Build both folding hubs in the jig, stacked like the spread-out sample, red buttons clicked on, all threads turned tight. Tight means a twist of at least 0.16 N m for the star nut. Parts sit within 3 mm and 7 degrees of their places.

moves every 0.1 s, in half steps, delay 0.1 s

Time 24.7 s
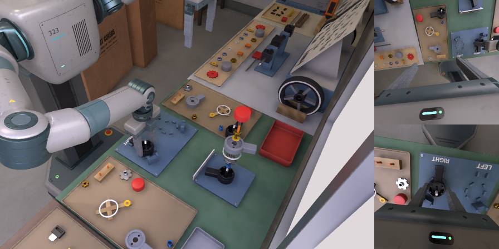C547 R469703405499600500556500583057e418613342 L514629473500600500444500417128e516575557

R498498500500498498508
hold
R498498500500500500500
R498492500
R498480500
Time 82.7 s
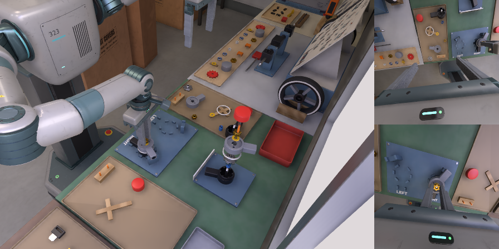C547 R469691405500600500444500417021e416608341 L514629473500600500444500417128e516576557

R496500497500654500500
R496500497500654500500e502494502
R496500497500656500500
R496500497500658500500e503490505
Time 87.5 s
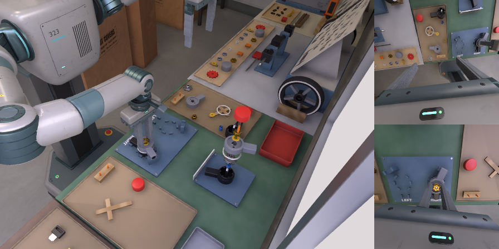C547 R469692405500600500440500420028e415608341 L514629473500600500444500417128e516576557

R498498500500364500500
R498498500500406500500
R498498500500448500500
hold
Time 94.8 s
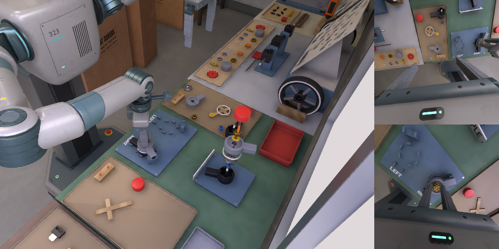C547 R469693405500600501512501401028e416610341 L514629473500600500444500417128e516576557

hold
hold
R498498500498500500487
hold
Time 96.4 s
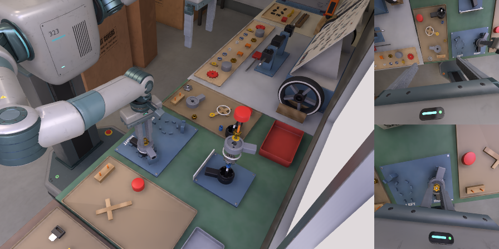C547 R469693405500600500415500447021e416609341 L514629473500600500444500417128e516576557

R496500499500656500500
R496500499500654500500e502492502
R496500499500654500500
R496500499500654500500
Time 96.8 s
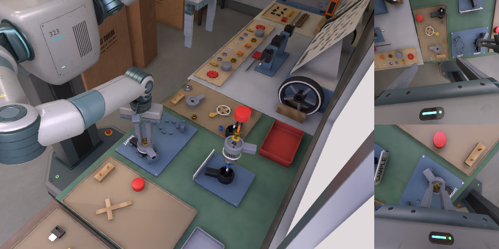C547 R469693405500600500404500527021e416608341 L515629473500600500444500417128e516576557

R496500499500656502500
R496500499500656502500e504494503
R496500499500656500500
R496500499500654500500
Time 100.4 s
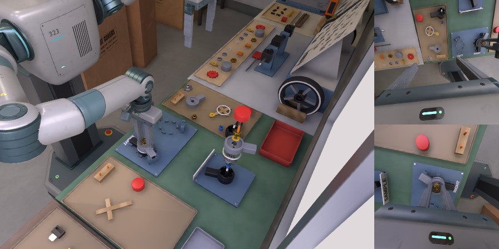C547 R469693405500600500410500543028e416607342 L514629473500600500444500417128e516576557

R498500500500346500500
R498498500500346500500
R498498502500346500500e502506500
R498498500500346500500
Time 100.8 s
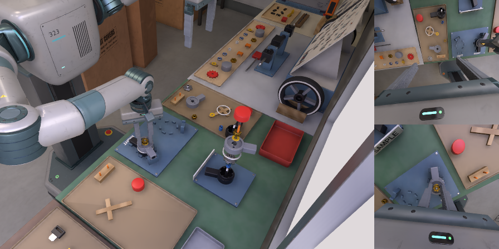C547 R469693405500600500412500453028e416608341 L514629473500600500444500417128e516576557

R498500500500346500500
R496500499500346500500e498506498
R498498500500344500500
R498498500500358500500
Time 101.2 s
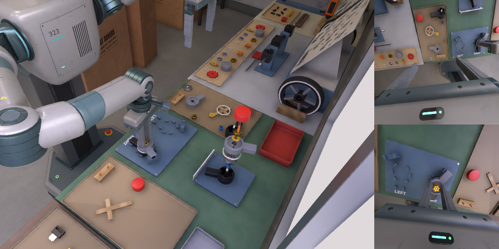C547 R469693405500600500465500406028e416609341 L514629473500600500444500417128e516576557

R498498500500400500500
hold
R498498500500478500500
hold
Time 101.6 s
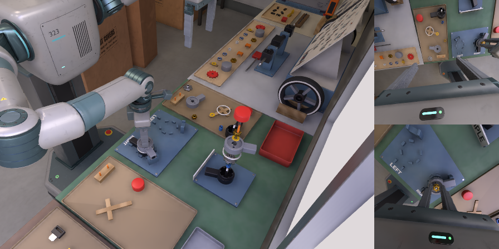C547 R469693405500600500517500401028e416610341 L514629473500600500444500417128e516576557

hold
hold
R496498501
R496498501500500500487
hold
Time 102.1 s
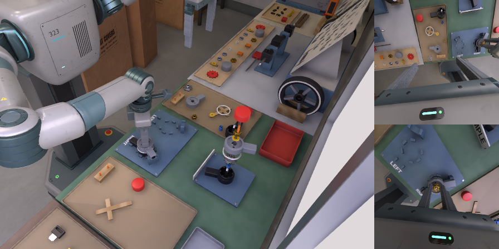C547 R469693405500600500519500402028e416610341 L514629473500600500444500417128e516576557

hold
hold
R498498502500508500492
R498498502500546500500
R498500502500592500500e500496500
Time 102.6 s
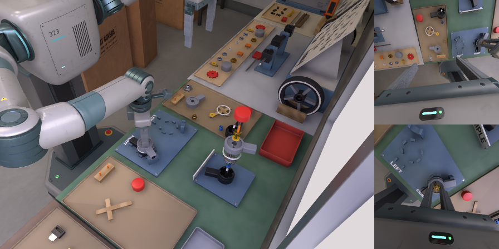C547 R469693405500600500514500401021e416610341 L514629473500600500444500417128e516576557

R498500500500628498500
R498500500500646498500
R498500500500652500500e500496500
R498500500500654500500
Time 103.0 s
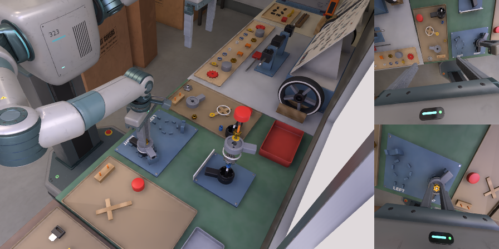C547 R469693405500600500454500411021e416609341 L514629473500600500444500417128e516576557

R498500500500654500500
R498498500500654500500e502492502
R498498500500654500500
R498498500500654500500
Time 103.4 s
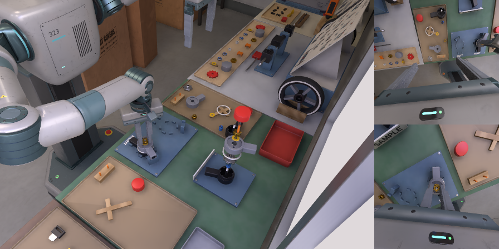C547 R469693405500600500404500474021e416608341 L514629473500600500444500417128e516576557

R498498500500654500500
R498500500500654500500e500496500
R498500500500656500500
R498500500500656500500
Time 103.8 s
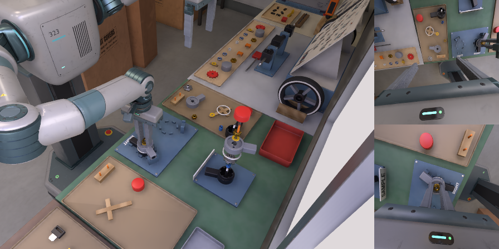C547 R469693405500600500415500553021e416607342 L514629473500600500444500417128e516576557

R498500500500656500500
R496500499500654500500e503492505
R496500499500654500500
R498500500500654500500
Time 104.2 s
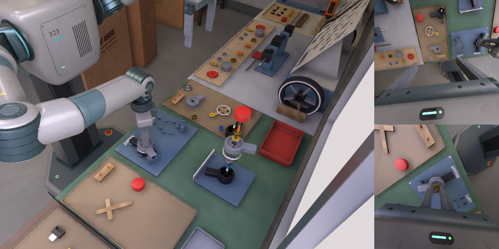C547 R469693405500600500482500598021e416607342 L514629473500600500444500417128e516576557

R498500500500654500500
R498500500500654500500e503492505
R498500502500654500500
R498500502500656500500
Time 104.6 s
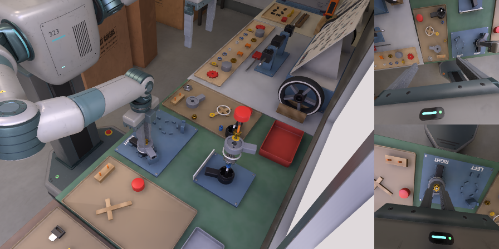C547 R469694405500600500560500580021e416605342 L514629473500600500444500417128e516576557

R498500502500656500500
R498500500500656500500e503492505
R498498500500652500500
R498498500500616500500
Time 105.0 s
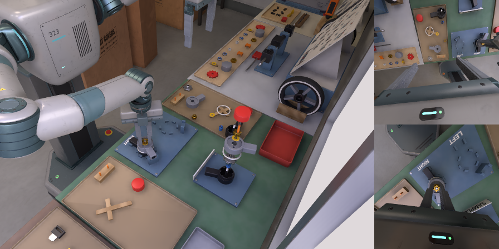C547 R469694405500600500600500509021e416604342 L514629473500600500444500417128e516576556

R498498500500572500510
R498498500500532500507
hold
hold
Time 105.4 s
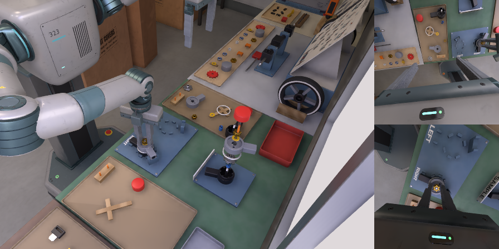C547 R469694405500600500595500468028e416603343 L514629473500600500444500417128e516576557

R496498501500498500500
R496500501500462500500
R498500502500418500500
R498500500500378500500e504510501
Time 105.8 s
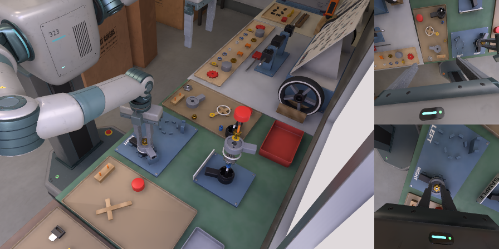C547 R469694406500600500597500476028e416603343 L514629473500600500444500417128e516576557

R498498500500358500500
R498498500500350500500
R498498500500346500500e500508498
R498498500500346500500
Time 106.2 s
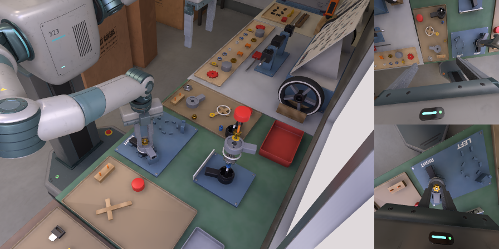C547 R469694406500600500583500556028e417604342 L514629473500600500444500417128e516576557

R498498500500344500500
R498498500500344500500
R498498500500344500500e500512498
R498498500500346500500
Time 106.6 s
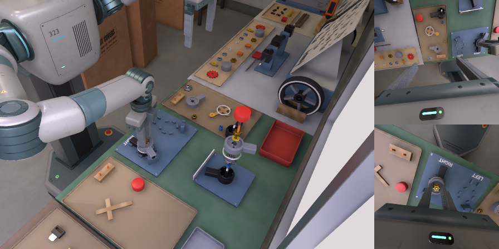C547 R469694405499600500524501597028e417606342 L514629473500600500444500417128e516576557

R498498500500346500500e497506495
R496500499500346500500
R498500500502346500500e498506498
R498498500502346500500
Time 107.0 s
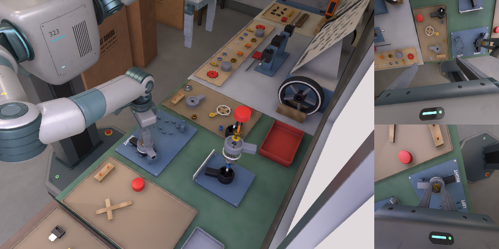C547 R469694405500600499444500583028e417607342 L514629473500600500444500417128e516576557

R498498500500346500500
R498498500500344500500
R498498502500344500500e502508500
R498498502500344500500
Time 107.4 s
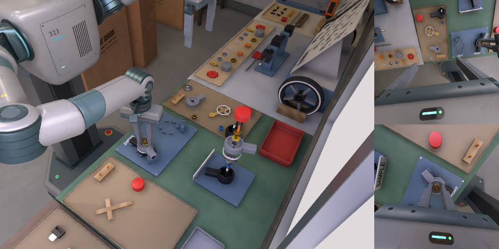C547 R469694405500600500401500515028e416608341 L514629473500600500444500417128e516576557

R498498500500346500500
R498498500500346500500e498506498
R498500500500346500500
R498500500500346500500
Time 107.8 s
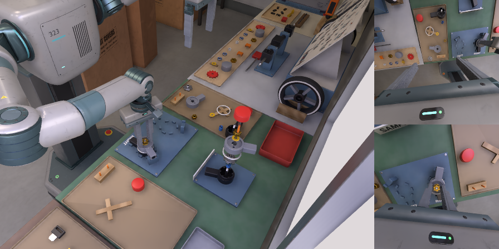C547 R469694405500600500429500429028e416609341 L514629473500600500444500417128e516576557

R498498500500346500500e498506498
R496498499500346500500
R496498499500374500500
R496498501500418500500
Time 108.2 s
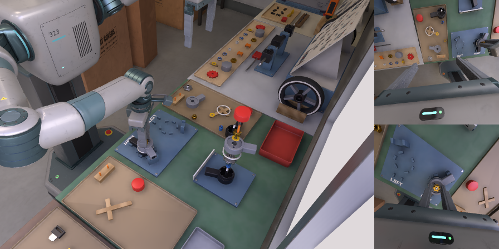C547 R469694405500600500493500400028e416610341 L514629473500600500444500417128e516576557

hold
hold
hold
hold
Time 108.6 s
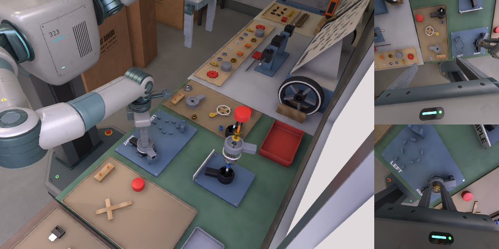C547 R469694405500600500519500402028e416610341 L514629473500600500444500417128e516576557

R498498500500500500487
hold
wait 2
R498498500500500500492
R498498500500530500500e500496500
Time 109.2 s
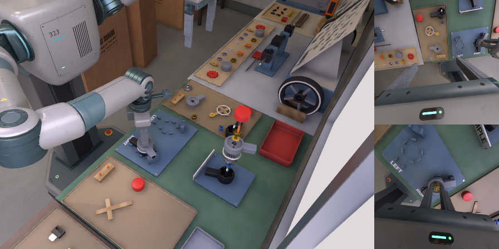C547 R469694406500600500519500402021e416610341 L514629473500600500444500417128e516576556

R498498500500576500500
R498500500500618500500
R498498500500642500500e500494500
R498498500500652500500
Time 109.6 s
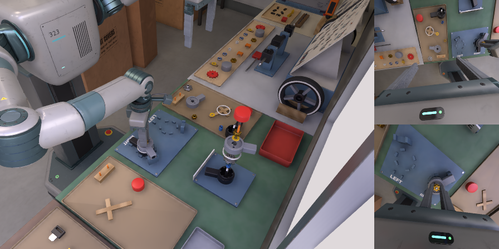C547 R469694406500600500471500404021e416610341 L514629473500600500444500417128e516576556

R498498500500656500500
R498498500500658500500e502492502
R498500500500658500500
R498498500500658500500
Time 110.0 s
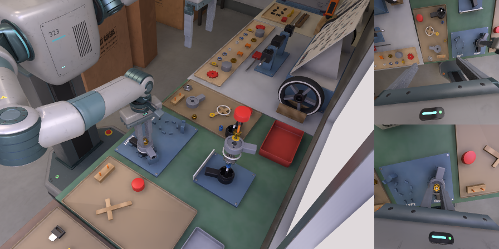C547 R469694406500600500414500449021e416609341 L514629473500600500444500417128e516576557

R498498500500658500500
R498498500500658500500e502492502
R498498500500658500500
R496498499500658500500
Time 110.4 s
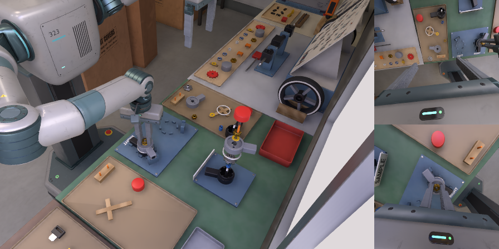C547 R469694405500600500405500530021e416608341 L514629473500600500444500417128e516576557

R496498499500658500500
R496498499500658500500e502492502
R496498499500658500500
R496498499500658502500
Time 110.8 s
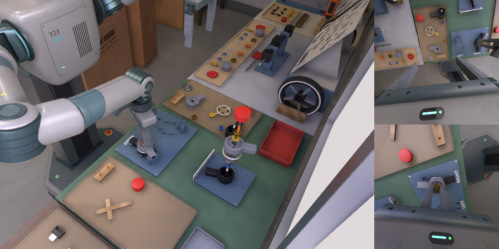C547 R469694405500600500460500591021e416607342 L515629473500600500444500417128e516576557

R496498499500658502500
R496498499500658502500e505496505
R496498501500658500500
R496498501500658500500e503490505
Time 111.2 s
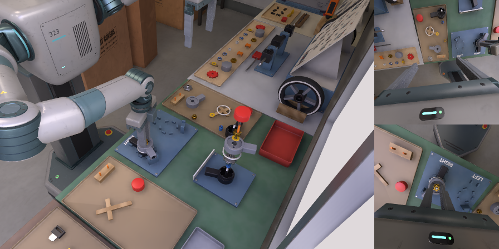C547 R469694405500600500551500586021e416605342 L515629473500600500444500417128e516576557

R496498501500658500500
R498498502500658500500
R498498502500658500500e503492505
R498498502500630500500
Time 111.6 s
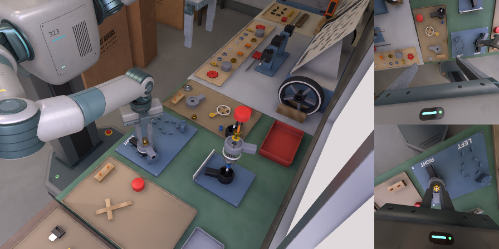C547 R469694405500600500596500530022e416604342 L514629473500600500444500417128e516576557

R498498500500584500500
hold
R498498500500516500500
hold
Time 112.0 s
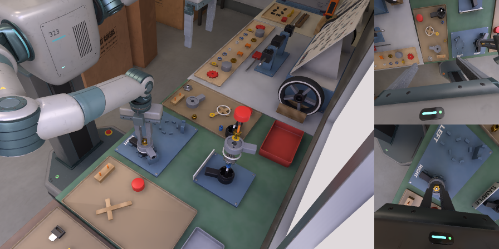C547 R469694406500600500599500484021e416603343 L514629473500600500444500417128e516576557

hold
hold
R498500500500500500510
R498500500500500500507
hold
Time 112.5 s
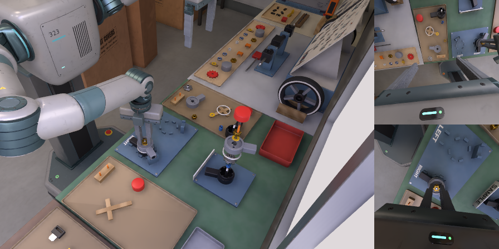C547 R469694406500600500599500483031e417603343 L514629473500600500444500417128e516576557

R496492499
R496480499
R489468494500492500500
R478460488500480500500
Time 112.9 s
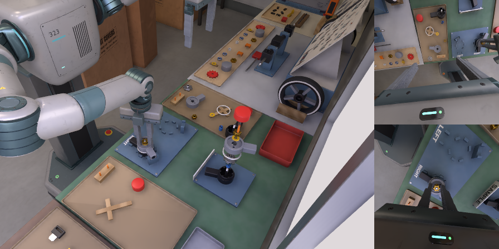C547 R469693405500600500599500483029e416603343 L514629473500600500444500417128e516576557

R448466471500452500500
R413476449500418500496e411490448
R382488429500386500500
R364496418500368500500
